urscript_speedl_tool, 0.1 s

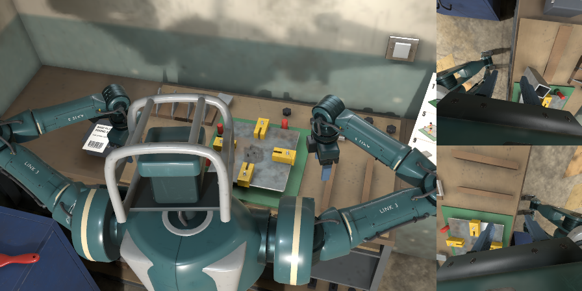R 184 1058 818, 0 100 0, 9 0 -100, 64. L -340 1058 908, 0 100 0, 42 0 91, 48. Base. Camera 1280, -7 76 65, 100 9 0

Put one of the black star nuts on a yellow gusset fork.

speedl(in_tool([0.000, 0.000, 0.000, 0.00, 0.00, 0.00]), a=5) # right
rq_move(106) # right
speedl(in_tool([0.000, 0.000, 0.000, 0.00, 0.00, 0.04]), a=5) # left
rq_move(144) # left
set_base([0.027, -0.062, 0.54])
